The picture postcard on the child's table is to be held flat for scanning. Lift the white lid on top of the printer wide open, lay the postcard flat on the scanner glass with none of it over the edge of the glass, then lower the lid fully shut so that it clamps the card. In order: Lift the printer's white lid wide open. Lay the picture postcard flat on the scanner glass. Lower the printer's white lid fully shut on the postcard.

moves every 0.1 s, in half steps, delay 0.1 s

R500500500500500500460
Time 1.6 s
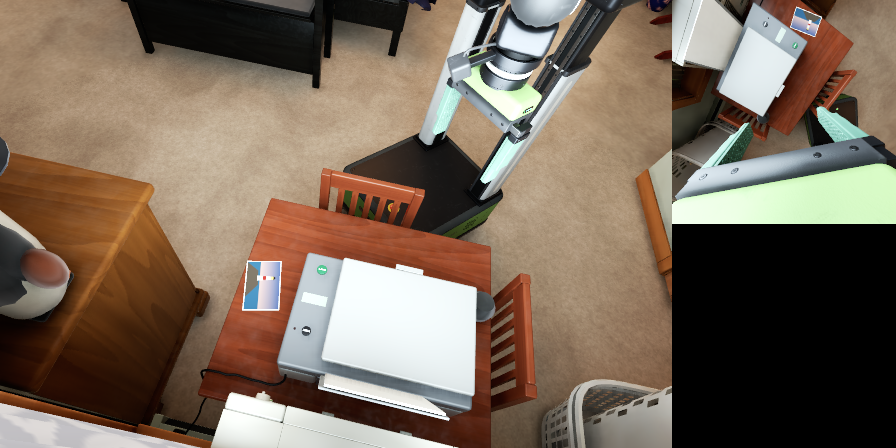C558 R562621364500600500445500584110e570554387

R501500502498498494460
R503498505495496484460
R507496507487494473460
R509490511482492464460
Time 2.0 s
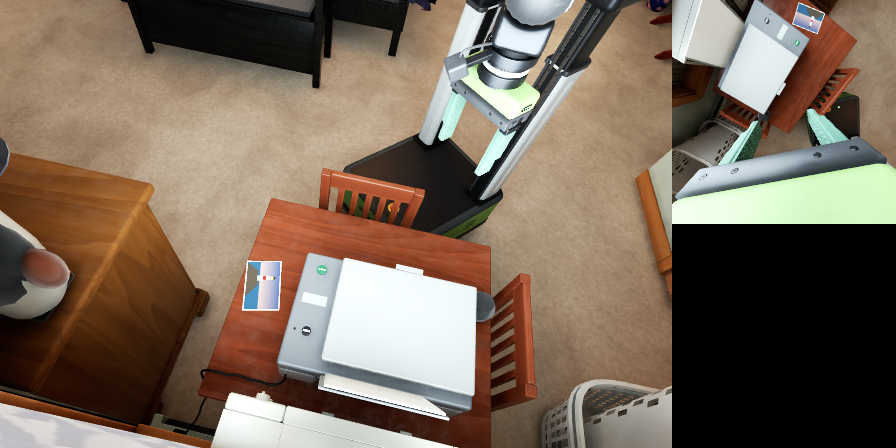C558 R562621364504600499444503583072e569554388

R509482511477490460460
R510474512474490460460
R509466511472490461464
R509460511471492462500
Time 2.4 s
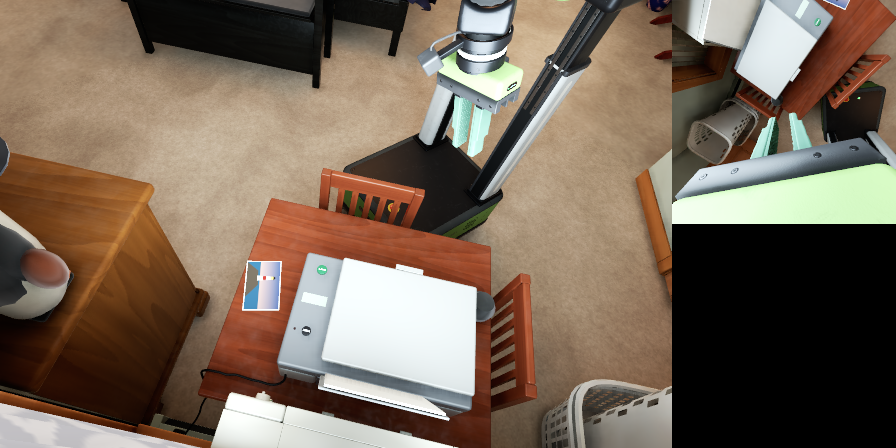C558 R564619366525596488443525579014e559554396

R509452511467492464500
R509448511464492463500
R507442510461494466500
R507436510461494468500
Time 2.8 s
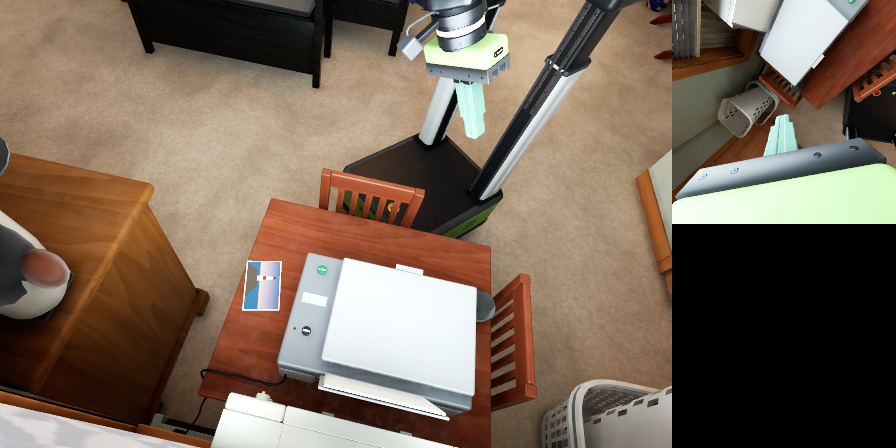C558 R565611367544586473447549570000e550554406

R507430510458494472500
R507426510457494473500
R505420508456496476500
R504418509456496476500
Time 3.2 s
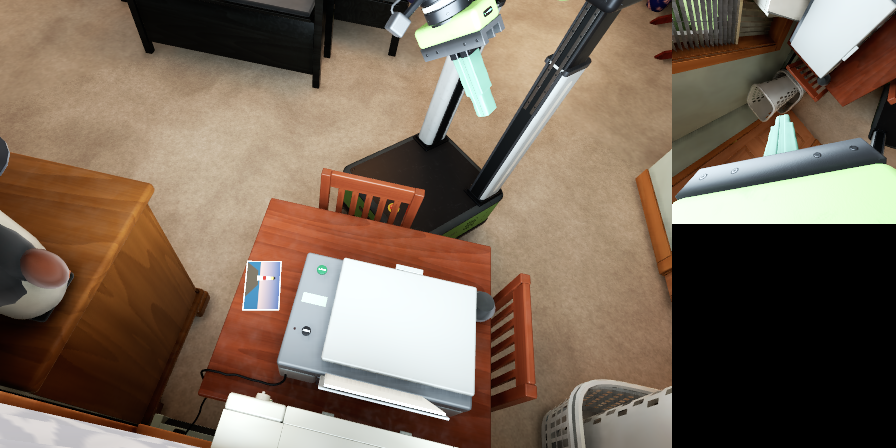C558 R566601369557570457454570555000e544554417

R503420508458498479500
R503428508462498482500
R502446506471500488500
R500466504
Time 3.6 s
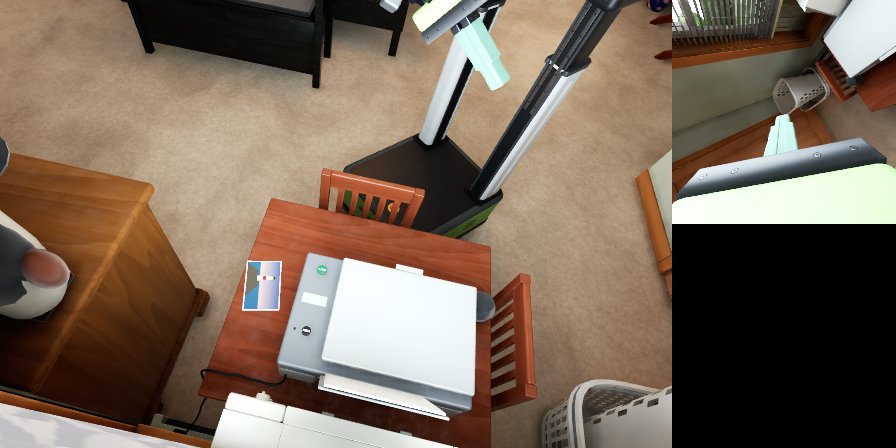C558 R567589370564553445462585537000e540554426

hold
R500494500
hold
hold
hold
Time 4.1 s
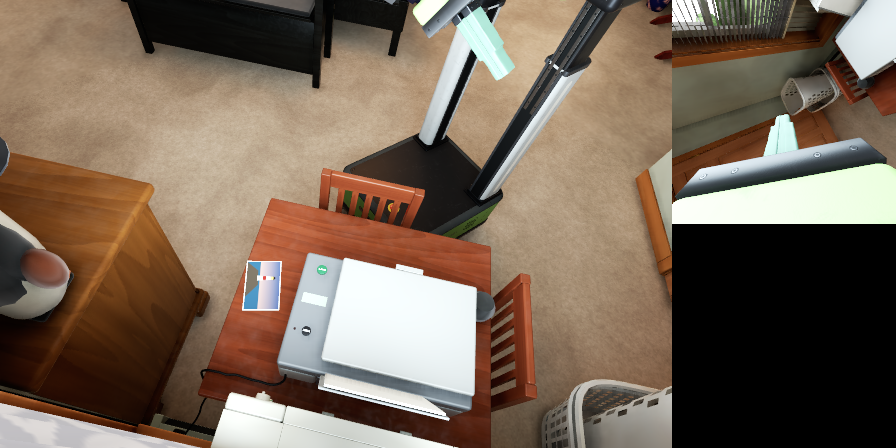C558 R567586371565549442464587532000e540554429

R500504500
R500510500e499512498
R500518500e499520498
R500528500e499530498
R500536500e499538498
R500546500e499546498
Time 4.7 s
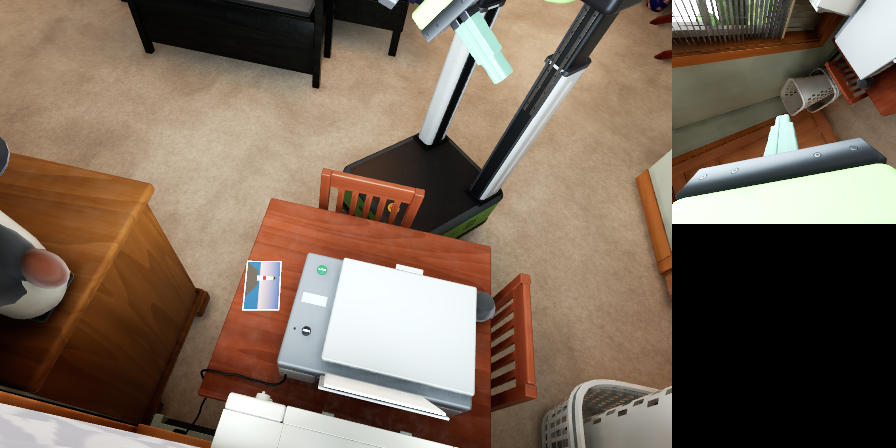C558 R567589371565549442464587532000e540556429

R500554500e499552498
R500562500e501558497
R500570500e501562497
R500576500e501562494
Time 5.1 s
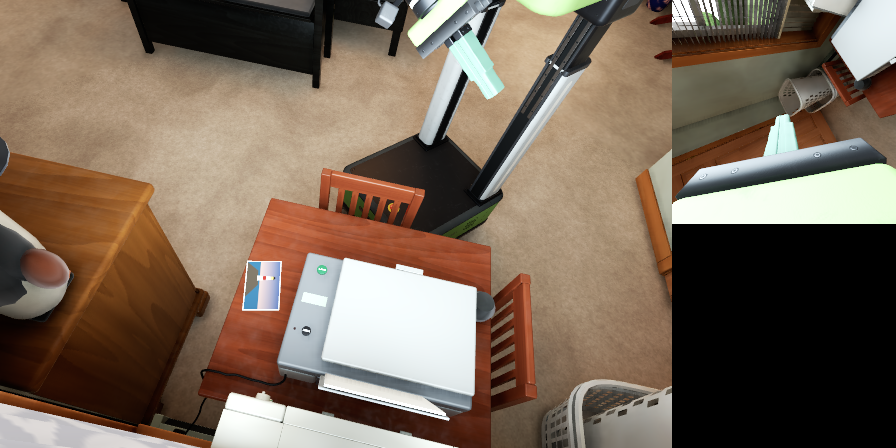C558 R567596371565549442464587532000e540564429

R500574500e502562496
R500572500e501562497
R500568500e499562498
R500568500e499562498
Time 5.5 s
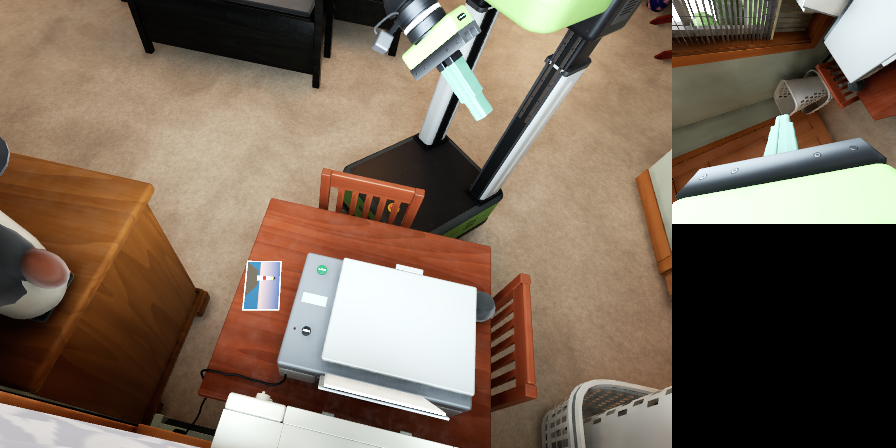C558 R567607371564550442463587533000e540574428

R500566500e499562498
R499566498e499562498
R499566498e498562497
R500568500e499562498
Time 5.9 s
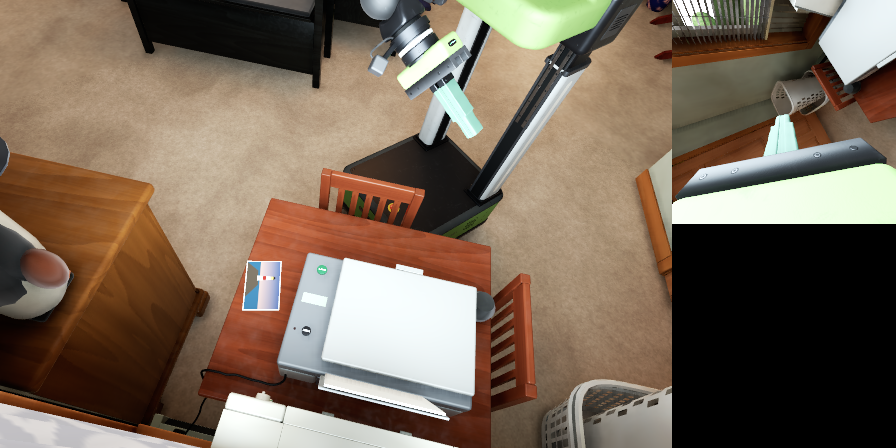C558 R567617371564550442463587533000e540584428

R500568500e499562498
R500568500e499562498
R498570501e499562498
R498570501e499562498
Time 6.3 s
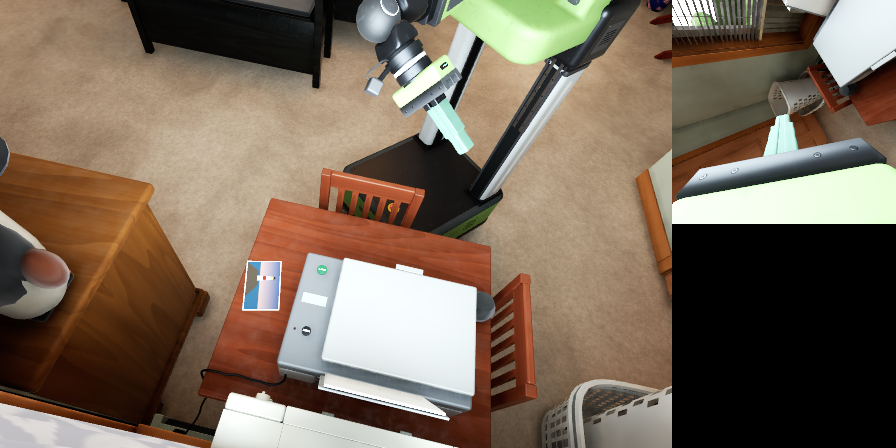C558 R567627371564550442463587533000e540594428

R498566501e499562498
R500566500e499562498
R500568500e499562498
R500570500e501562497
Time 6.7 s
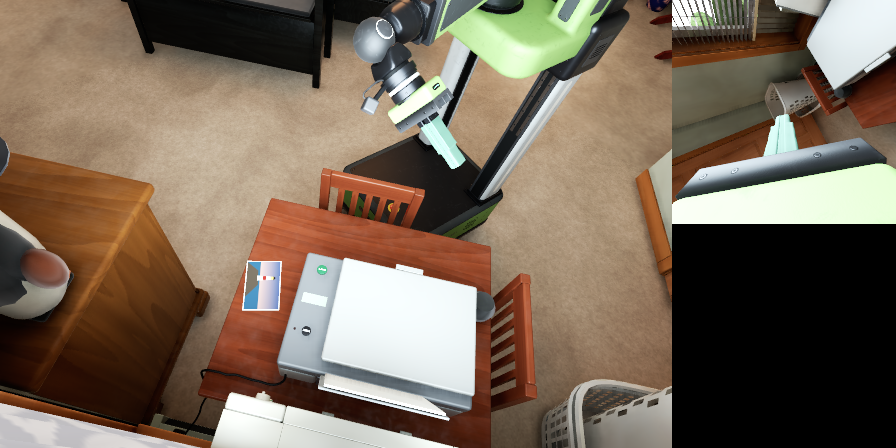C558 R567637371564550442463587533000e540604428

R500570500e501562497
R500568500e499562498
R500568500e499562498
R500566500e499562498
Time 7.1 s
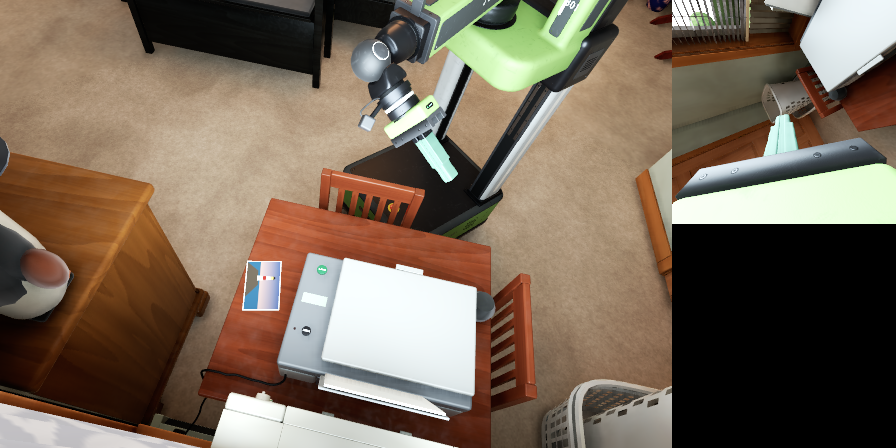C558 R567647371564550442463587533000e540614428

R500566500e499562498
R500568500e499562498
R500566500e499562498
R500566500e499562498
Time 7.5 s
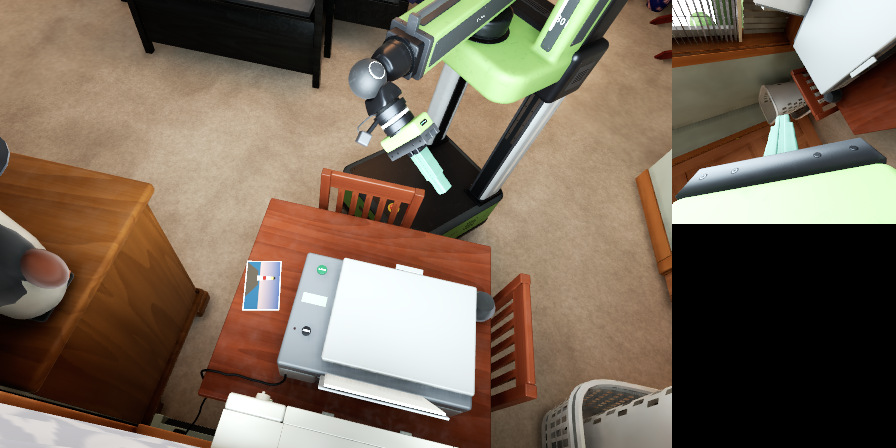C558 R567657371564550442463587533000e540624428

R500568500e498562497
R500568500e498562497
R499568498e498562497
R499568498e498562497
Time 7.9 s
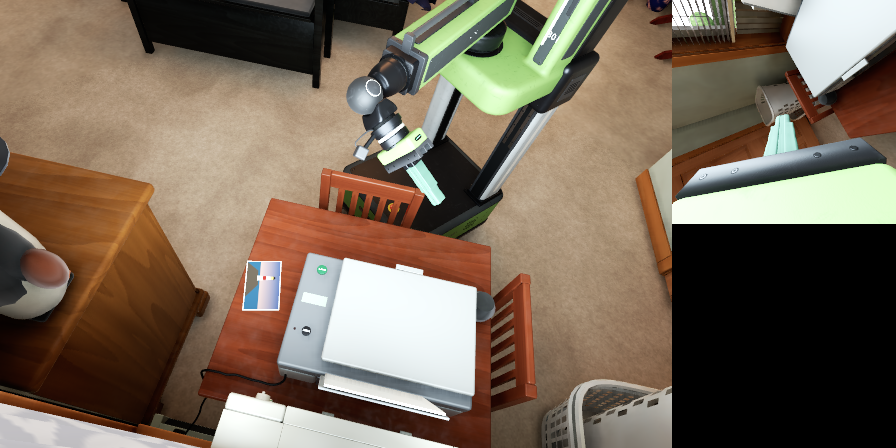C558 R567667371564550442463587533000e540634428

R500568500e499562498
R500566500e499562498
R500560500e497562499
R500554500e496562500
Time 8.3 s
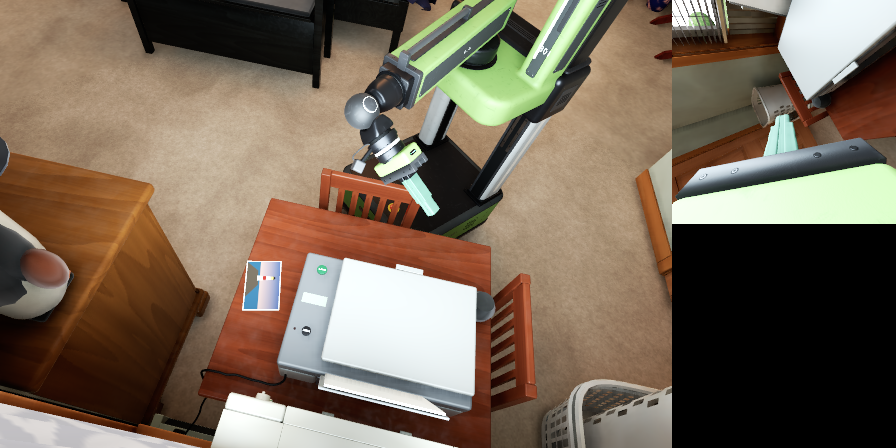C558 R567677371564550442463587533000e540644428

R498544501e496552500
R500534500e497538499
R500524500e497526499
Re499516498
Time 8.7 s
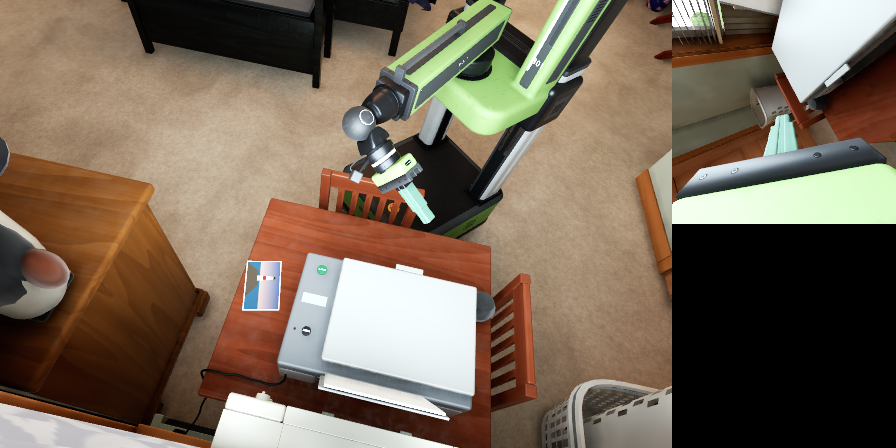C558 R567685371565549442464587532000e540652429

hold
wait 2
R500502500
R500508500e497510499
R500520500e497520499
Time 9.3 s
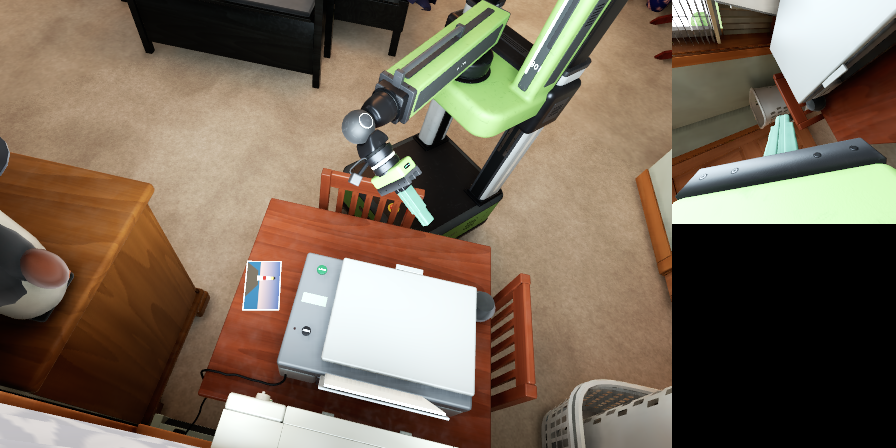C558 R567686371565549442464587532000e540654429

R500534500e497536499
R500548500e499546498
R500562500e501554497
R500572500e500560496
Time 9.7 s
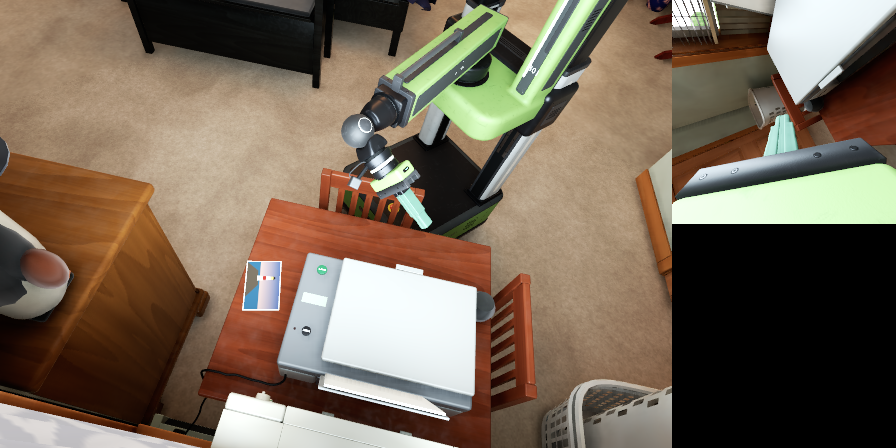C558 R567690371565549442464587532000e540658429

R500572500e500562496
R500572500e500562496
R500568500e499562498
R500570500e498562497
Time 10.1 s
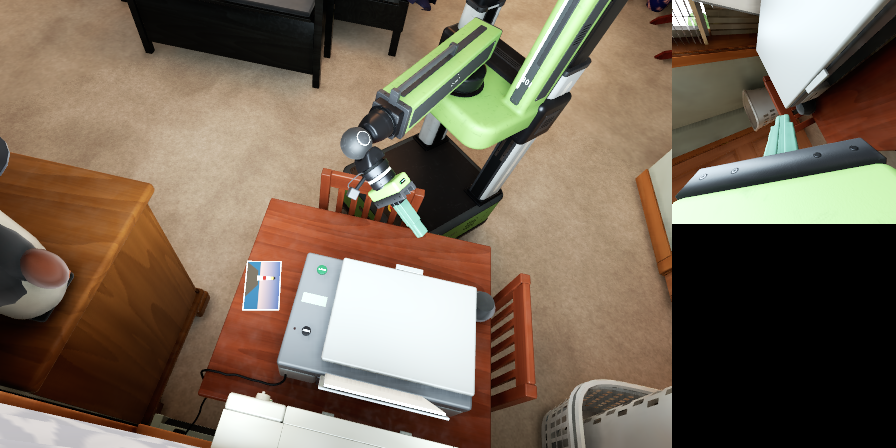C558 R567701371565550442463587533000e540668428

R498568501e498562497
R498568501e498562497
R499568498e498562497
R499566498e498562497
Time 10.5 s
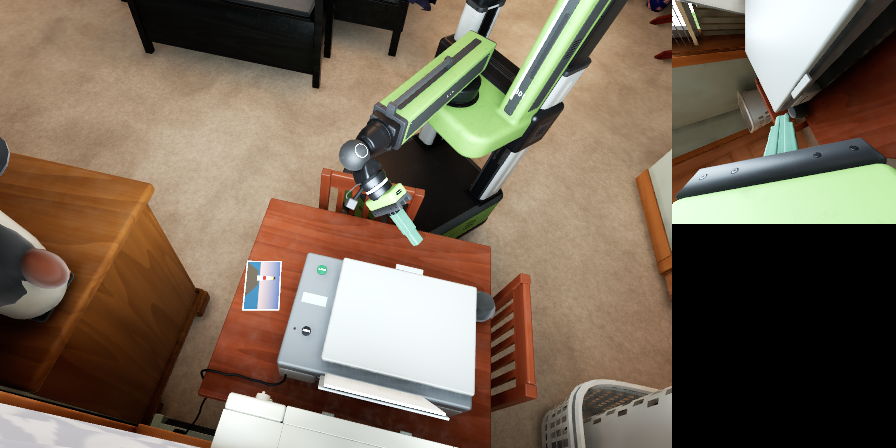C558 R567711371564550442463587533000e540678428

R500566500e499562498
R500568500e499562498
R500566500e499562498
R500568500e499562498
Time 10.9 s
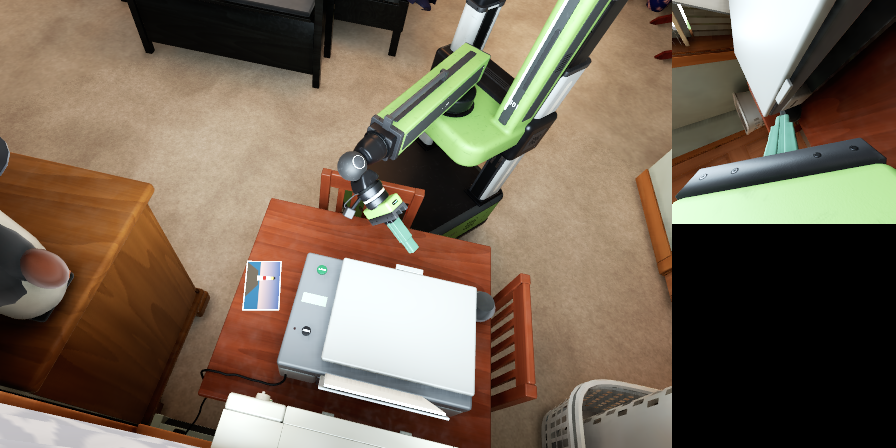C558 R567721371565550442463587533000e540688428

R500564500e497562499
R500556500e496562500
R500542500e496550500
Re496530500
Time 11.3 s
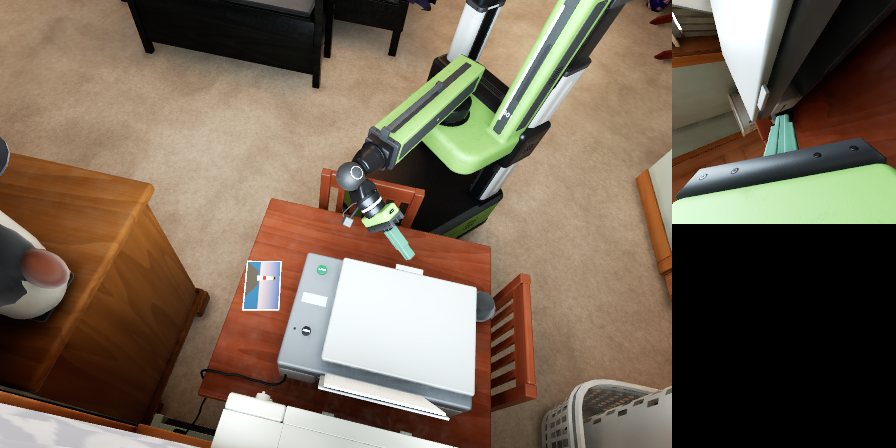C558 R567731371565549442463587533000e540698428

hold
hold
hold
R495500484499502498500
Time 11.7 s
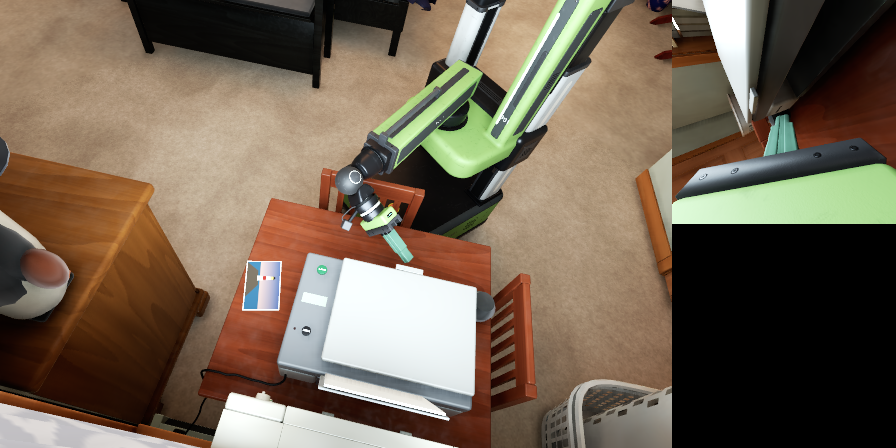C558 R567734371565549442464587532000e540701429

R491496468499506498500
R485492455498510497500
R487484454497512495500
R490474466492508491500
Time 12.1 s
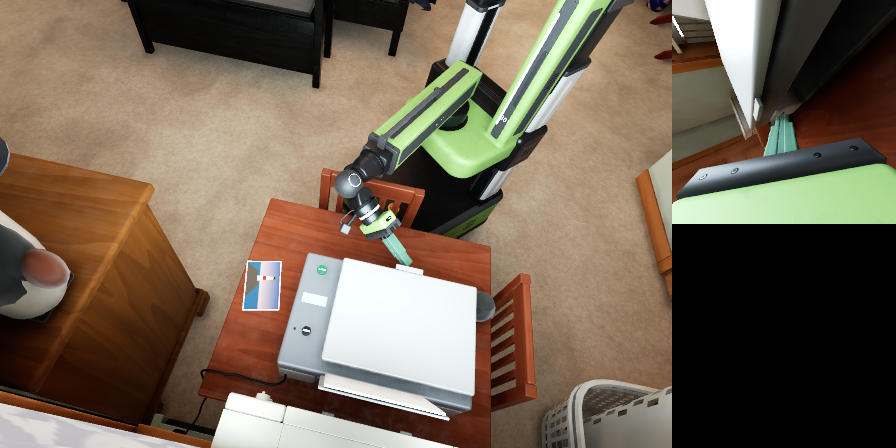C558 R566733366564547439466588533000e539701426

R494464480487506487500
R496450491482502483500
R497436495479502478500
R497416492473500472500
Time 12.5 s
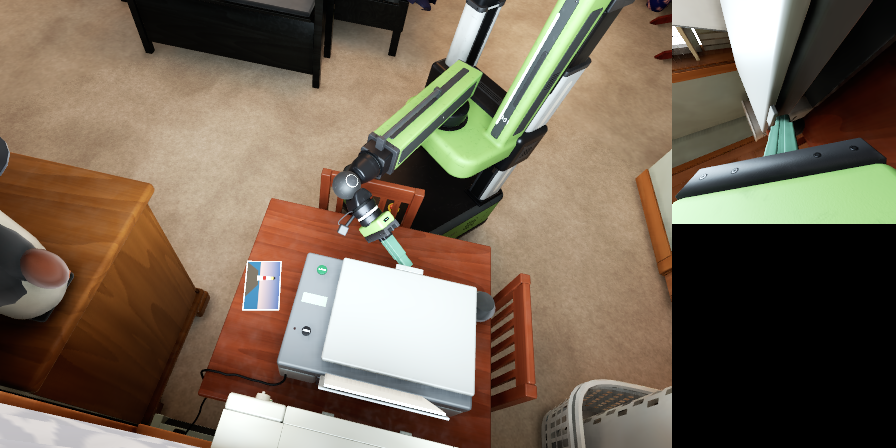C558 R565728363565540435472592529000e538701425

R495396489468500468500
R494388480463500465500
R492378472462502463500
R489376462462502463500
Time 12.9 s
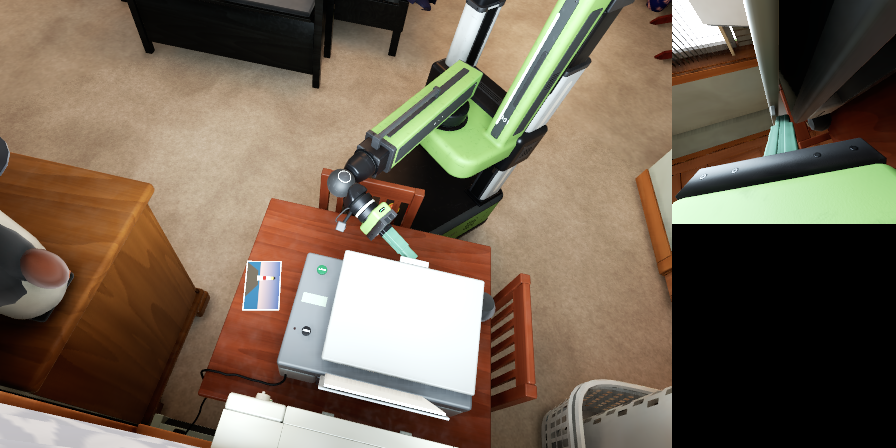C558 R565713361570518431488598513000e535701426

R487374454462502463500
R485374443462502463500
R484376434462502463500
R480382425464502463500
